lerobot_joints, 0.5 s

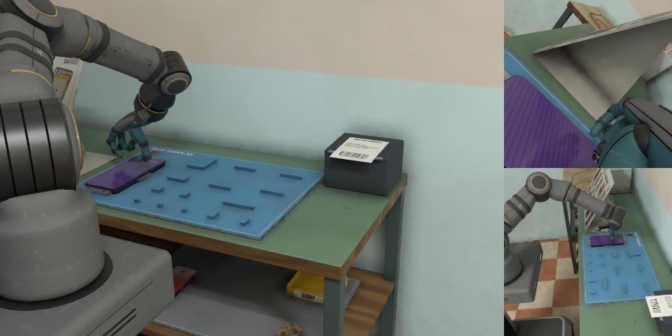R joints -51 63 -54 83 -86 -74 65, 515 238 848, 1 2 -100, 7 100 2, 24, tips 13 14 90, 13 65 91, 5 37 62. Torso joints 535. Base. Camera -392 -516 1278, 82 44 -36, 46 -89 -3
{"j1.pos": -50.6, "j2.pos": 62.8, "j3.pos": -54.1, "j4.pos": 82.5, "j5.pos": -86.3, "j6.pos": -74.4, "j7.pos": 64.8, "grip.pos": 30, "thumb_x.pos": 13.5, "thumb_y.pos": 14.1, "thumb_z.pos": 90.4, "index_x.pos": 13.3, "index_y.pos": 64.6, "index_z.pos": 91.2, "middle_x.pos": 5.4, "middle_y.pos": 36.6, "middle_z.pos": 62.1, "t1.pos": 534.7, "forward.pos": 0.0, "left.pos": 0.0, "turn_left.pos": 0.0}

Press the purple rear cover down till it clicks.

{"j1.pos": -52.5, "j2.pos": 61.6, "j3.pos": -54.4, "j4.pos": 86.5, "j5.pos": -88.5, "j6.pos": -75.9, "j7.pos": 60.3, "grip.pos": 30, "thumb_x.pos": 13.4, "thumb_y.pos": 14.4, "thumb_z.pos": 90.8, "index_x.pos": 13.3, "index_y.pos": 63.9, "index_z.pos": 91.1, "middle_x.pos": 5.4, "middle_y.pos": 36.6, "middle_z.pos": 62.2, "t1.pos": 534.7, "forward.pos": -0.2, "left.pos": -0.1, "turn_left.pos": 0.0}
